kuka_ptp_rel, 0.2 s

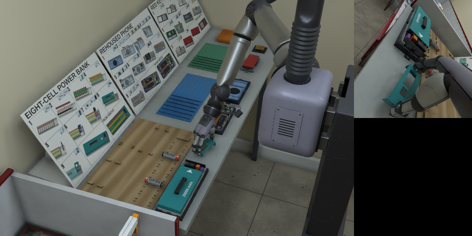R joints 118 49 15 126 -26 1 -82, 337 -114 24, 0 0 -100, 29 96 0, 72, tips 12 -4 105, 20 81 105, 5 81 105, -8 34 51. Torso joints 827. Base. Camera -64 1010 1065, 33 -72 -61, -92 -40 -1

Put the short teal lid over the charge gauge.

PTP_REL {A1 4.74, A2 -2.34, A3 -1.70, A4 3.43, A5 2.64, A6 2.44, A7 2.88}
GRIP(57.8)
SET_index({index_x 0.2, index_y -1.5, index_z 0.5})
SET_ring({ring_x 0.0, ring_y 0.0, ring_z -1.7})
